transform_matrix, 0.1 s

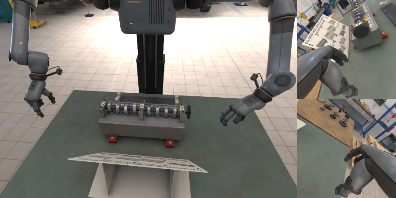R 474 -459 186, 1 0 -100, 99 -17 1, 48, tips 17 2 124, 28 91 125, 6 44 74, -13 40 67. L 469 409 182, -1 0 -100, -41 91 0, 72, tips 17 -2 124, 28 -91 125, 6 -91 125, -13 -40 66. Base. Camera 912 87 704, -72 -8 -69, -9 100 -2
right matrix: 0.168 0.986 0.009 0.474 0.986 -0.168 0.003 -0.459 0.004 0.008 -1.000 0.186; gripper: 0.048; thumb: 0.017 0.002 0.124; index: 0.028 0.091 0.125; middle: 0.006 0.044 0.074; ring: -0.013 0.040 0.067
left matrix: -0.914 -0.405 -0.007 0.469 -0.405 0.914 0.000 0.409 0.006 0.003 -1.000 0.182; gripper: 0.072; thumb: 0.017 -0.002 0.124; index: 0.028 -0.091 0.125; middle: 0.006 -0.091 0.125; ring: -0.013 -0.040 0.066
base: 0.000 0.000 0.000

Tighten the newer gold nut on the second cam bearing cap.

done
